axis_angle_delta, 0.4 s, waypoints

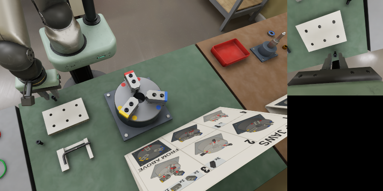R 329 -122 44, 0 0 -100, -21 -98 0, 22. Base. Camera 692 3 618, -36 27 -89, 45 89 9

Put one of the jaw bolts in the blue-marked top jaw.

position: 0.0 0.0 -0.2; rotation: 0.00 -0.03 -1.00 0.5; gripper: 0.0
base: 0.0 0.0 0.0
